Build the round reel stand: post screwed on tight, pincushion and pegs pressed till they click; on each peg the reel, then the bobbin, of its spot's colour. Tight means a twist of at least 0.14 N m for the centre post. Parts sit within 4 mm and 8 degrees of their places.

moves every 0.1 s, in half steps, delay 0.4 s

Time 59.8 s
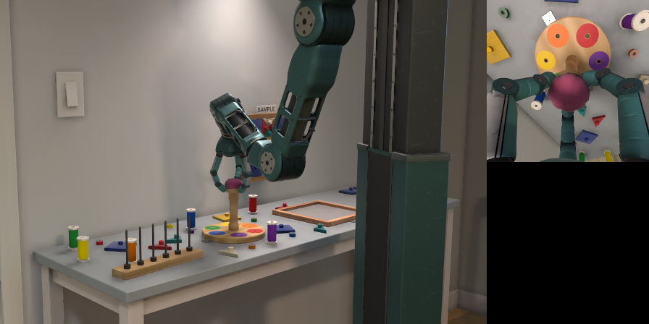C509 R494589701502600507473507404041t500473652i526515651m474515652e524561633

R500512500t500507498i490494497m510494497
R500502500t500499500i500500501m500500501
R500500500t500499500i501500500m499500500
Rt500499500i501500500m499501500
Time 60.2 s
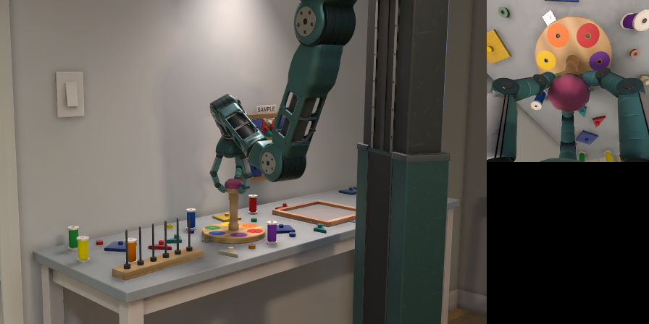C509 R494589701501600508473508404041t500473651i526515651m475515651e525561632

Rt500498500i501501500m499501500
Rt500494500i504502500m496502500
Rt500489500i508504500m493504500
Rt500492500i506503500
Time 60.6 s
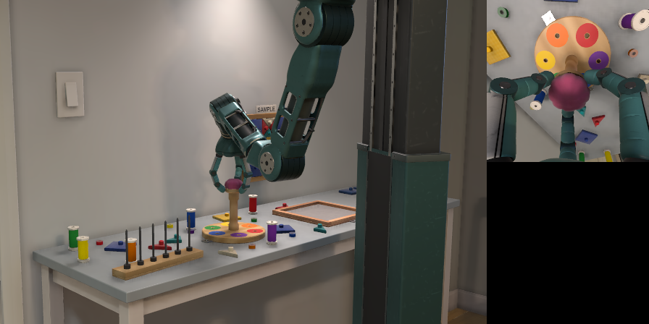C509 R494589701502600507473507404046t500470652i528516652m472516652e524561633

Ri503501500
Rm499501500
hold
R500496500
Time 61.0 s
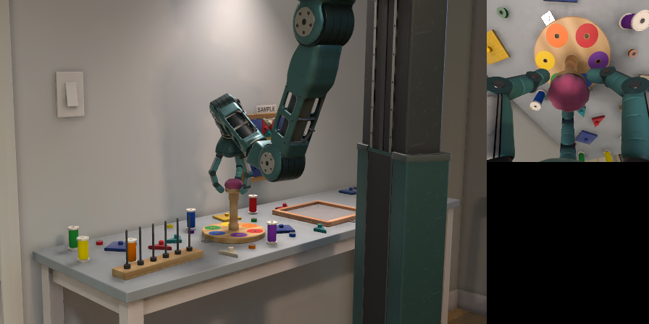C509 R494589701502600507473507404062t500461652i534520652m467519652e524561633

R500482500
R500470500
R499464498500498500500i500500501
R497462492500494500500
R490464475498486501500
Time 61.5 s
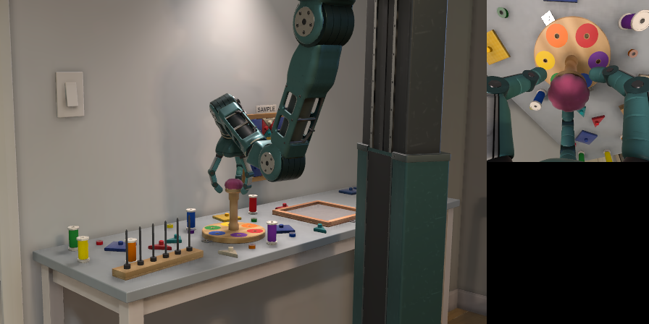C509 R494588701502600507473507404063t500460652i535520652m465520652e524561633

R484466460498476501500t500502501i498499500m502499501
R475466444497468500500t500507501i493496500m507496501
R468468432497464500500t500511500i489494499m510494500
R463476421497462500500t500513500i489494500m511494500
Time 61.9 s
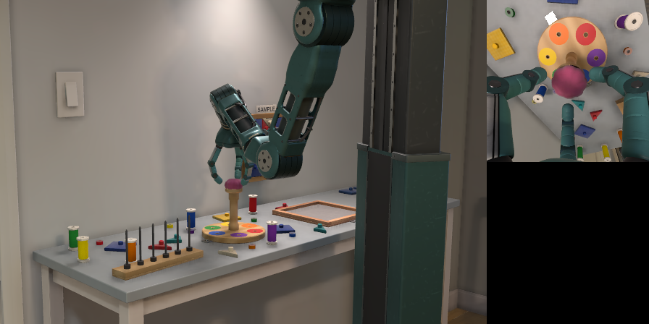C509 R493580700501600507476507403063t500460652i535520653m465520652e522560634

R460484416497460500500t500513500i489494500m511493500
R456496411497462500500t500512500i490494500m511494500
R455506409496462501500t500504499i495497498m505497498
R458520410494462499500t500513494i483490491m517490491
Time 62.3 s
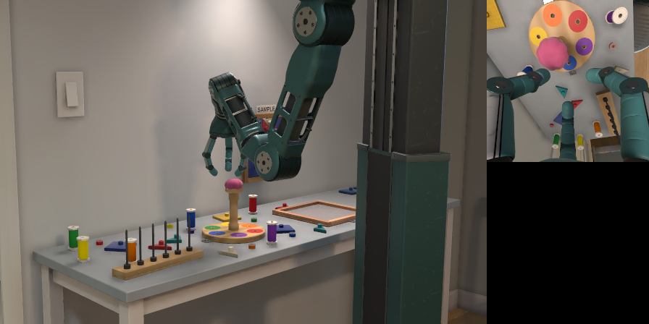C509 R488573687500600506500506400046t500469653i527516652m473516653e522561629

R458530414494462499500t500503500i497498500m503498500
R462538426496462501500t500507498i492495497m509495497
R469542439497462500500t500514493i484491490m517490489
R475542451497462500500t500499501i501501501m500500501
